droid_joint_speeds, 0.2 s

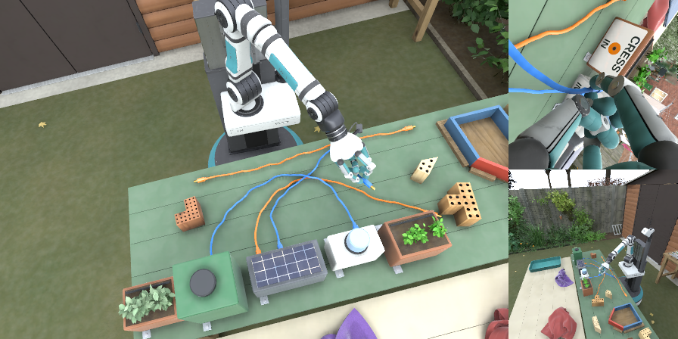R joints -29 -2 112 0 21 36, 590 297 129, 66 37 -66, 75 -26 61, 28, tips 0 30 96, 9 -6 148, 16 22 108, -7 5 147, 16 4 113. Torso joints 428. Base. Camera 986 -9 1028, -48 -1 -88, 16 98 -10

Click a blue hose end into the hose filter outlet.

[0.28, -0.07, 0.06, -0.64, 0.07, 0.84, 0.85, 0.000, 0.000, 0.000, 0.000, 0.000, 0.000, 0.000, 0.000, 0.000, 0.000, 0.000, 0.000, 0.000, 0.000, 0.000, 0.000, 0.000, 0.000, 0.00]
